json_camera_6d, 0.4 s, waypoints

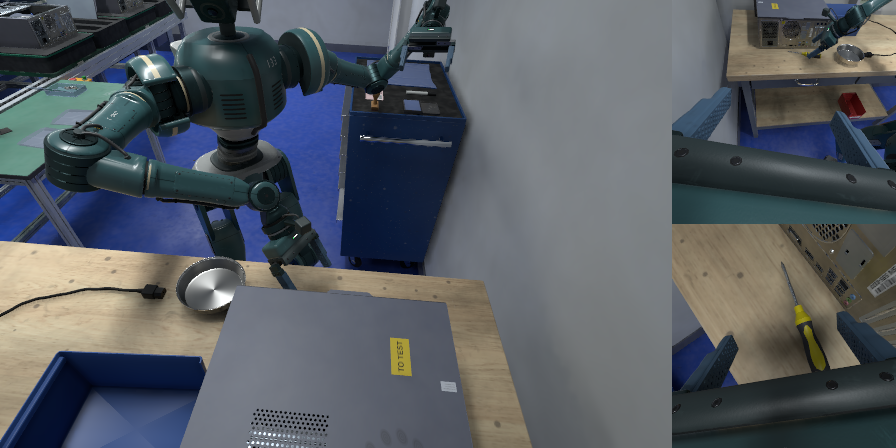R -52 118 760, 46 83 30, -47 52 -71, 110. L 240 -430 953, -25 91 -34, -95 -15 29, 110. Camera 1576, 4 -74 -68
{"right": {"position": [-0.052, 0.118, 0.760], "rotation": [0.752, -0.183, -0.634, -0.473, 0.519, -0.712], "gripper": 0.110}, "left": {"position": [0.240, -0.430, 0.953], "rotation": [-0.208, -0.389, -0.898, -0.946, -0.153, 0.286], "gripper": 0.110}}

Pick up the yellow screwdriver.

{"right": {"position": [-0.053, 0.138, 0.757], "rotation": [0.752, -0.182, -0.634, -0.474, 0.519, -0.711], "gripper": 0.070}, "left": {"position": [0.240, -0.430, 0.953], "rotation": [-0.208, -0.389, -0.897, -0.946, -0.153, 0.286], "gripper": 0.110}}
